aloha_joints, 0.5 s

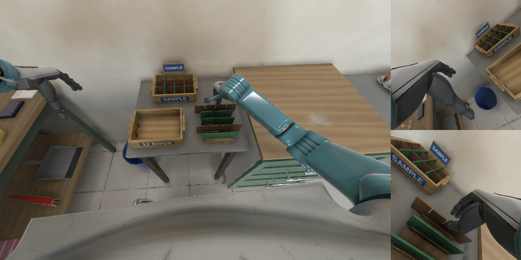R joints 39 25 -43 99 11 -77 47, 555 -161 27, 9 0 -100, 99 -6 9, 16, tips 15 31 124, 21 61 125, 4 63 125. L joints 41 66 -22 126 58 -87 41, 451 334 203, 0 0 -100, -100 0 0, 96, tips 15 12 123, 21 -106 124, 4 -106 125. Torso joints 364. Camera 117 -8 517, 51 -6 -86, -12 -99 0
[0.716, 1.159, -0.379, 2.194, 1.011, -1.518, 0.715, 1.00, 0.015, 0.012, 0.123, 0.021, -0.106, 0.124, 0.004, -0.106, 0.125, 0.679, 0.429, -0.749, 1.719, 0.188, -1.349, 0.819, 0.17, 0.015, 0.031, 0.124, 0.021, 0.061, 0.125, 0.004, 0.063, 0.125, 0.364]

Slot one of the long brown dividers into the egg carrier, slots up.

[0.718, 1.158, -0.380, 2.195, 1.010, -1.520, 0.717, 1.00, 0.015, 0.012, 0.123, 0.021, -0.106, 0.124, 0.004, -0.106, 0.125, 0.650, 0.424, -0.763, 1.677, 0.159, -1.286, 0.820, 0.08, 0.016, 0.034, 0.125, 0.021, 0.056, 0.125, 0.004, 0.058, 0.125, 0.364]
